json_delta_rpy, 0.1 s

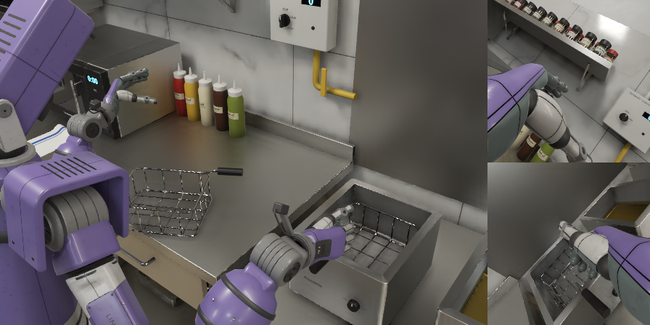R 407 -432 1148, 68 61 -41, 62 -77 -13, 0, tips 64 96 80, 23 67 98, 5 70 104, -13 65 98. L 515 221 1263, 87 -48 -5, -46 -79 -40, 96, tips 15 12 123, 21 -106 124, 4 -106 125, -13 -107 122. Camera -275 -846 1809, 63 57 -53, 65 -76 -5

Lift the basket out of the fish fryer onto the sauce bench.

{"right": {"position": {"x": 8.8, "y": -7.6, "z": -17.6}, "rotation": {"roll": -1.1, "pitch": 2.9, "yaw": 0.0}}}
